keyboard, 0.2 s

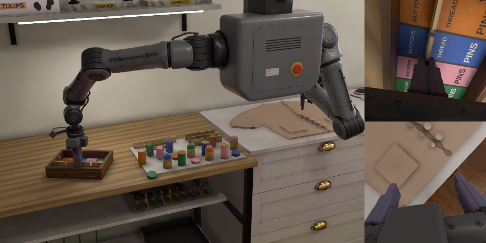R 604 663 1952, 15 88 45, 95 0 -30, 94. L -444 770 1629, 0 100 0, 11 0 99, 4. Camera 812, -1 35 94, 100 2 0

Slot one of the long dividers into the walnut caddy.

L> z13
